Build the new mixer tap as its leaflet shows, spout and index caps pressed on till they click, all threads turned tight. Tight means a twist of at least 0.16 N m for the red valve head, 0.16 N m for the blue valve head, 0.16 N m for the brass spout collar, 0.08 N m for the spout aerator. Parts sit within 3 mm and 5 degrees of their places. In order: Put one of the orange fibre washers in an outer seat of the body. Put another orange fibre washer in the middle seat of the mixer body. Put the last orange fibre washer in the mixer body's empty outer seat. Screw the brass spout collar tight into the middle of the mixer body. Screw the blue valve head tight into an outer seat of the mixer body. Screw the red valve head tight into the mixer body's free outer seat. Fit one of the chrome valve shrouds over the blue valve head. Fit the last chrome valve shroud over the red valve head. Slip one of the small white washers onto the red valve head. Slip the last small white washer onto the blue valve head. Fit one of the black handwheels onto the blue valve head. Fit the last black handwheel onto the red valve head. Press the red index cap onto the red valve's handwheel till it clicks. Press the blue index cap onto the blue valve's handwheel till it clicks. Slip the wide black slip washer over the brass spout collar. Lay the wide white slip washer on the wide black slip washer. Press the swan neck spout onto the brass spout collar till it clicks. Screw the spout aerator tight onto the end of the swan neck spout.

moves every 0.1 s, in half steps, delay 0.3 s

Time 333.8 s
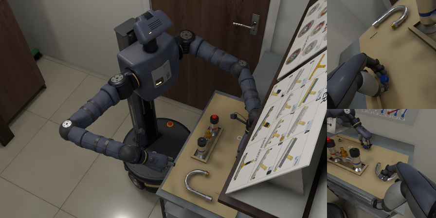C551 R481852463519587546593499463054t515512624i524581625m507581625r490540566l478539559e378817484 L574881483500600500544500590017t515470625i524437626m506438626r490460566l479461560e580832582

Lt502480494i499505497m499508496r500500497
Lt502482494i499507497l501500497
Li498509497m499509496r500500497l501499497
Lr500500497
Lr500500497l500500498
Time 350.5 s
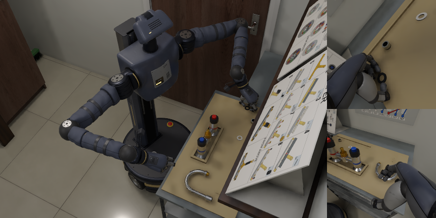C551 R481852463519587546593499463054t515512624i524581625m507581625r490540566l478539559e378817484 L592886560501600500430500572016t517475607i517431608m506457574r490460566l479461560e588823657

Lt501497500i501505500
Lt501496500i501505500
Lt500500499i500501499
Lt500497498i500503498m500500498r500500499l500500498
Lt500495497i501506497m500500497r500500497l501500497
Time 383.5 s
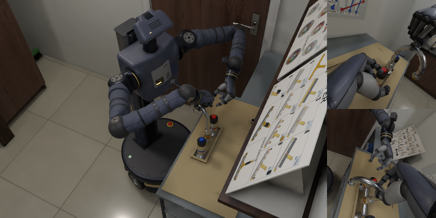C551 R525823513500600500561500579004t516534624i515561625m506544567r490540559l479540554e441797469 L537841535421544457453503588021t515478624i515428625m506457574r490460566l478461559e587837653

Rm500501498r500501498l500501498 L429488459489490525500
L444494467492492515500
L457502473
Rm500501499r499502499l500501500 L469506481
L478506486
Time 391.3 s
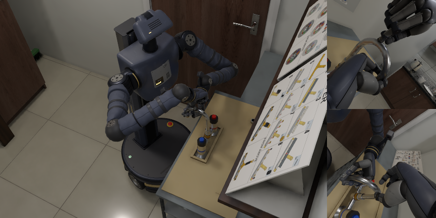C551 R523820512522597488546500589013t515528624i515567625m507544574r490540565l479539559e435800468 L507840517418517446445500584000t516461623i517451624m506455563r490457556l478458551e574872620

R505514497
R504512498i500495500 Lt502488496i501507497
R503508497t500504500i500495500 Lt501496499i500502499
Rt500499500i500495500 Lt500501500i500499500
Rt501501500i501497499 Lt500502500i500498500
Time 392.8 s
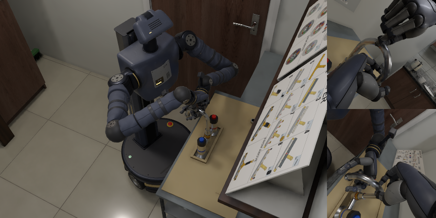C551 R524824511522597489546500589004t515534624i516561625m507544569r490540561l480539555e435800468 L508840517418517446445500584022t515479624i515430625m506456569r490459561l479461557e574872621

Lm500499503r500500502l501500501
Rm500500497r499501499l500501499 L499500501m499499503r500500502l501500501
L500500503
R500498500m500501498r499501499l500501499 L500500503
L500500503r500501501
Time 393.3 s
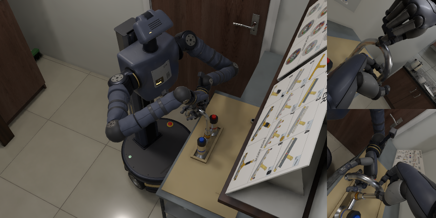C551 R524824511522597489546500589004t515534624i516561625m507544564r490541558l479540552e435800468 L508840517418517446445500584020t515478625i515429626m506457574r490459564l479461559e575872621

R499496499 L502500504
R499494499r500501499l500501499 Lm501500500
Lm501500499
L499498501
Lm500500499
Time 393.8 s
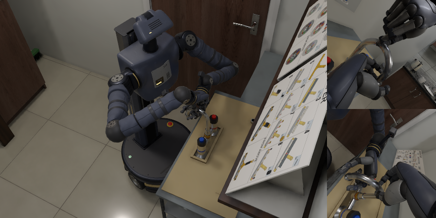C551 R524823511521597489546500589004t515534624i516561625m507545563r490542557l479541551e435800468 L509840518418517446445500584020t515478625i515429626m506456575r490460566l479461559e575871623

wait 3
L497500500
L495498503
L493498505
hold
hold
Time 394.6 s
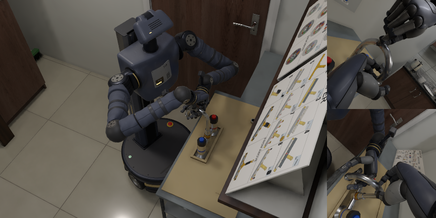C551 R524823511521597489546500589004t515534624i516561625m507545563r490542556l478542551e435800468 L508840518418517446445500584020t515478625i515429626m506456574r490460566l479461559e575872623

hold
R497500500 L519496514
R497502500t501511497i502487496r500501500 L541490529
Rt500503499i500495499r500501500 L553488536e537444570
Rt500499500i500501500r500499500 L549490532
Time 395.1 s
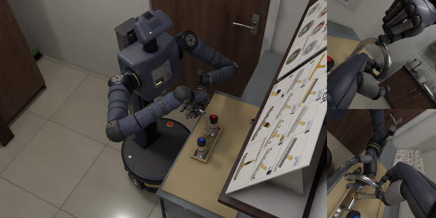C551 R524823511522597489546500589004t515534624i516561626m507545563r490542556l478542551e435800468 L511839521418517446445500584020t515478625i515429626m506456574r490460566l479461559e576871625

Rt500498500i500502500r500499500 L529494518
Rt500497500i500503500 L509496505
Rt501496500i500504500
R500498500t501492500i500509499m500499505r500500503l500498504
R500480500t500492500i500507499m500499506r500499503l500499503
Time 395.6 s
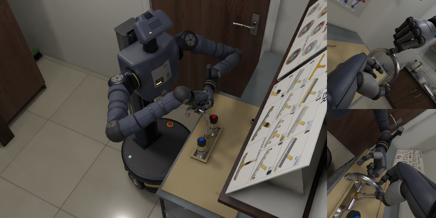C551 R524823511522597489546500589008t515532624i516564626m507545562r490542556l478542551e435801468 L519837526418517446445500584020t515478625i515429626m506456574r490460566l479461559e582860638

R500466500i500504500m499500506r500499507l501498506
R500474503m499500506l501499503
Rm499500505
R500498500m500500502r500499503l500500502
Rm500500502r500500502
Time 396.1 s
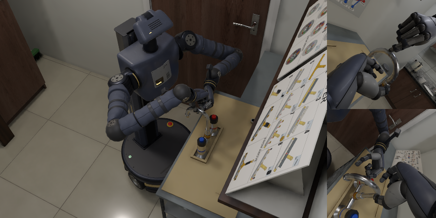C551 R524819511522597489546500589020t515523624i516572626m506544570r490541563l479539556e436799468 L519837526418517446445500584020t515478625i515429626m506456574r490460566l479461559e582860637

Rm500500502r500500502 L500502497
Rm500500502l500500502 L495504485
Rm500500501r500500501 L490508469
L489508467
L493504475
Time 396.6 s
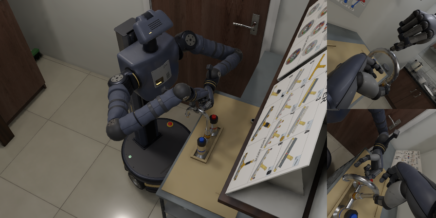C551 R524818511522597489546500589020t515523624i516572626m506544574r490540565l478539558e436799468 L519838525418517446445500584020t515478625i515429626m506456574r490460566l479461559e581861636

L496502486
L497500492
L495500493
L495500493
L495500493
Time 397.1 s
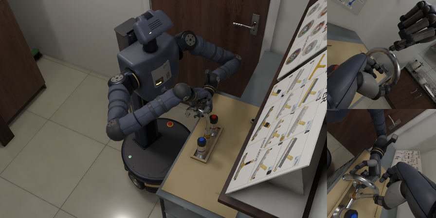C551 R524818511522597489546500589020t515523624i516571626m506544574r490540566l478539559e436799468 L517839519418517446445500584020t515478625i515429626m506456574r490460566l479461559e580865629

L494500492
hold
Lt501498500
Lt501497500
hold
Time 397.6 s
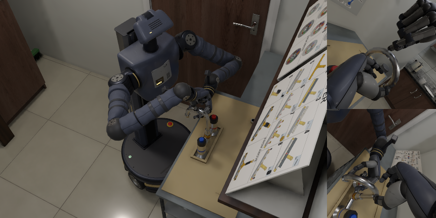C551 R524818512521597488546500589020t515523624i516571626m506544574r490540566l478539559e436799468 L516839518417517446445500584022t514480625i515429626m506456574r490460566l479461559e580866627

R500502497 Lt501496500
R505508494504504504500 L503500503
R511516491506506508500 L509500511
R515518489505506510500 L514500515t501497500
R516520490505506510500e513500501 L517500517500500497500t501500500
R512524495503504505500 L522498511503500487500t500501500
R507528498502502501500 L524494503510502474500
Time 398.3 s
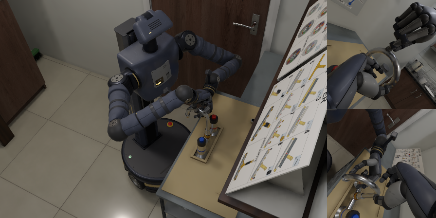C551 R526821510516598491549500587020t515523624i516571626m506544574r490540566l478539559e439799468 L518839520418517446445500584019t515476625i515429626m506456574r490460566l479461559e580864630

R503526497 L529494494513504461500
R501518496t500503501i499495500 L536494492514504451500t500501500
R501510499t500504501 L538494493518504446500
Ri500494500 L538494493518504446500e527422473
Rt500505500i500493500 L536494492516504445500
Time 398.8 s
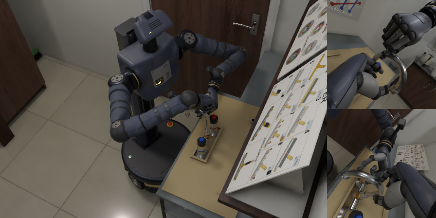C551 R528828509514599493551500586020t515523624i515571626m506544574r490540566l478539559e440802468 L526839520425544450448508585020t515477625i515429626m506456574r490460566l479461559e588848630

Rt500506500i501494500 L536498492516504445500
Rt500506500i501493500 L536502492516504445500
Rt500505500i501493500 L534504492516504445500
Rt500506500i500493500 L531508492514504451500
Rt500506499i500499499 L525514493513502458500
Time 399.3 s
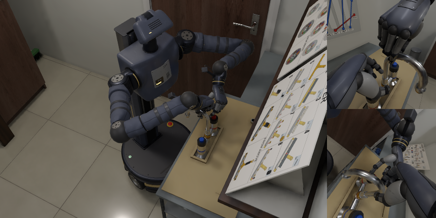C551 R528828509514599492551500586007t515531625i516561626m506544574r490540566l478539559e440802468 L537840519456582463458518589020t515478625i515429626m506456574r490460566l479461559e593831622

Rt500502500i500498499 L517522496507500471500
Rt502518493i504478491m500500499r500500499l501500499 L508528497503500484500
Rt504534483i508461479m500500497r500500497l501500497 L504520501
Rt507545472i511452467 L501506501
Ri510456468m500500497r500500497
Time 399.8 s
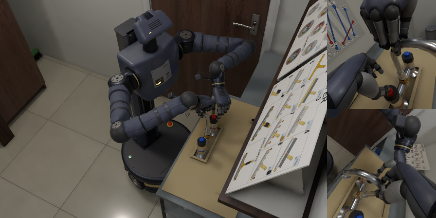C551 R528828509514599492551500586001t515535625i516559626m506544574r490540566l478539559e440802468 L544845518485595472466522592020t515478625i515429626m506456574r490460566l479461559e593826615

Rt506540474i509461471m500500497r500500497l500500498
Rm500500497l501500498
Rt506538475m500500497r500500497l501501498
Rt506538476m500500497r500500497l500501498
hold
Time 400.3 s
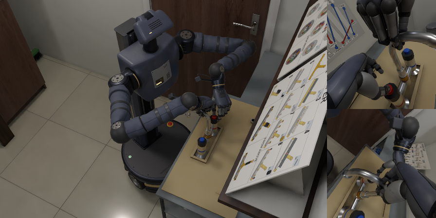C551 R528829509513599492551500586000t516541622i517552624m506544569r490540561l479540555e440802468 L545846518486595472466522592020t515478625i515429626m506456574r490460566l479461559e593826615

Rm500500497r500501497l500500498
L497500503
Rm500500497l500501498
Lt500501500
Rm500501498r499501499
hold
L499500501
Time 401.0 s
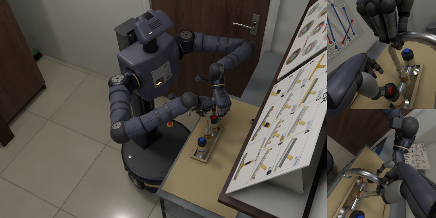C551 R528829509514599493551500586000t516541622i517552624m506545563r490542556l478541551e440802468 L545846518485595472466522592020t515477624i515429626m506456574r490460566l479461559e593826615

R496492499r500502499 L500504500
L501508499t499501500
L500512497
R497490500 L498514496t498501500
R497486500 L498518496501500499500
hold
L500518497
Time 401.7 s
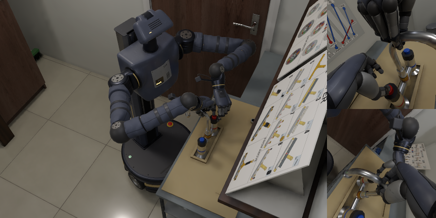C551 R528829509514599492551500586000t516541622i517553624m506545562r490543556l478542551e439803468 L545846518485595472466522592021t516478624i515429626m506456574r490460566l479461559e593827615

hold
Lt498500501
hold
R499484499 L501520496t497500501
R497480500 L500522494
R497478500 L500524494
Ri509461471
hold
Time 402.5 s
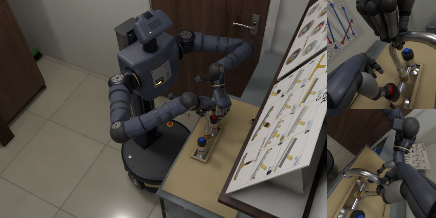C551 R528827509514599492551499586000t515543621i517551623m506545562r490543556l478542551e439802468 L544846518486595473467521592021t516479625i515429626m506456574r490460566l479461559e593826615

hold
hold
hold
hold
R505504491
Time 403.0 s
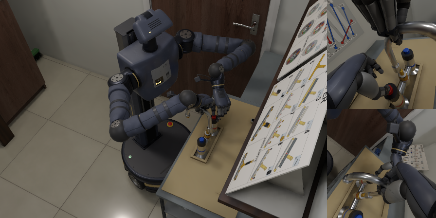C551 R527826509514599492551500586000t514544621i517551624m506545562r490543556l478542551e439801468 L544846518486595473467521592020t515478624i515429626m506456574r490460566l479461559e593826614

hold
hold
R505504494t509535477
hold
hold
L504518496t497500500
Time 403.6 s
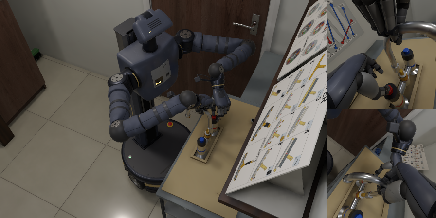C551 R527826509514599492551500586000t514544621i517551624m506545562r490543556l478542551e439802468 L544846518486595473467521592020t515478624i515429626m506456574r490460566l479461559e593826614

L505512497
L505506497
L506500500e500492506
hold
hold
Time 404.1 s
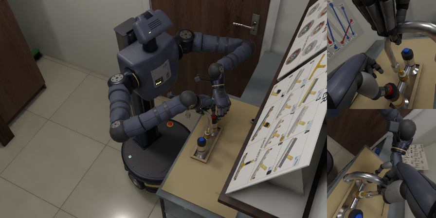C551 R528827508514599492551500586000t514544621i517551624m506545562r490543556l478542551e439802468 L544846518486595473467521592020t515478624i515429626m506456574r490460566l479461559e593826615

Rt510534477 L500500500
Lt500501500
hold
Lt501501500
Rt510534478 L501502499
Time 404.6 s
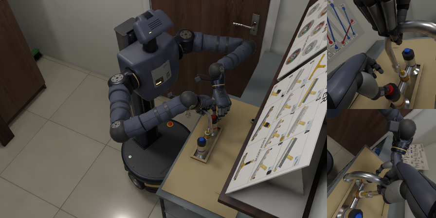C551 R528827508514599492551500586000t514545621i517551624m506545562r490543556l478542551e439802468 L545846518486595473467521592020t513477624i515429626m506456574r490460566l479461559e593825615

hold
L501502499t502500500
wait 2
R500498500
R499494501501502501500i510460471
R496492502503504503500
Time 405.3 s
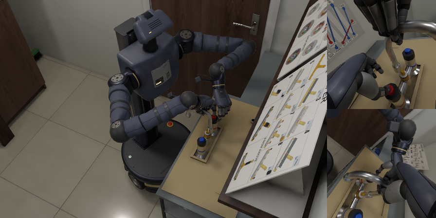C551 R528827508514599492551500586000t515545621i517552624m506545562r490543556l478542551e440802468 L545846518486595473467521592020t514478624i515429626m506456574r490460566l479461559e593825615

R496492502503506505500
R495494503503506505500i510459470 Lt501500500
R495496503503506505500
hold
hold
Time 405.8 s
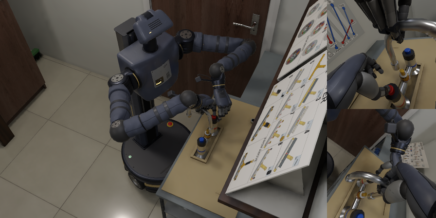C551 R527825509510599494554499584000t515545621i517552624m506545562r490543556l478542551e439801468 L545846518486595473467521592021t515478624i515429626m506456574r490460566l479461559e593825615

hold
hold
hold
R497496503
hold
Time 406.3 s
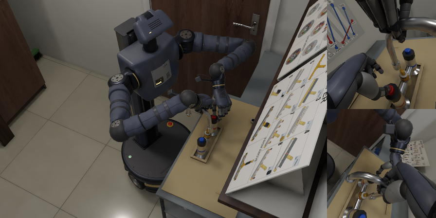C551 R526825509509599495555500583000t515545621i517552624m506545562r490543556l478542551e439800468 L545846518486595473467521592021t515478624i515429626m506456574r490460566l479461559e593825615

Lt502499501
R499498501
hold
Lt501500500
R500500500
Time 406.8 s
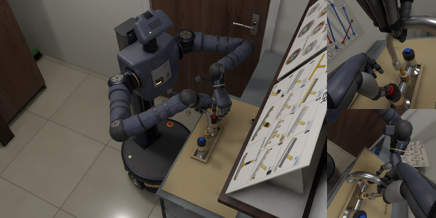C551 R526825509509599495555500583000t515545621i517552624m506545562r490543556l478542551e439800468 L545846518486595473467521592020t515478625i515429626m506456574r490460566l479461559e593825615

R497502500
R496502502500498500500
R495502503
R492504503500496500500
R490504505
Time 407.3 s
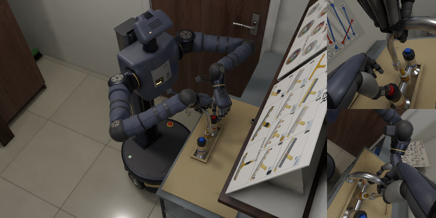C551 R525825510509599495555500584000t515545621i517552624m506545562r490543556l478542551e439800468 L545846518486595473467521592020t515477625i515429626m506456574r490460566l479461559e593825615

R490504505t510533479i511459469 Lt500500499
R495502503500498500500e494498500
R497500500e499496501
Re497498500 Lt500501500
R500500500
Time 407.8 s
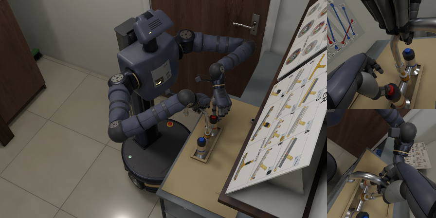C551 R523826511509599495553500585000t516544621i517552624m506545562r490543556l478542551e437801468 L545846518486595473467521592020t515477624i515429626m506456574r490460566l479461559e593826615

L500500500
hold
R499498501
R497500503
hold
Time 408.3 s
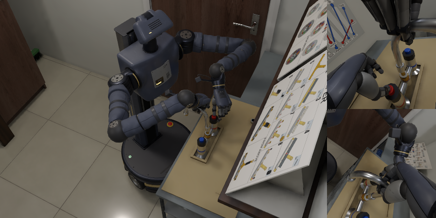C551 R523826511509599495553500585000t516544621i517552624m506545562r490543556l478542551e437801468 L545846518486595473467521592020t515478624i515429626m506456574r490460566l479461559e593826615

R499502501
R499504501 Lt499500501
R500506500
R500506500
R500506500
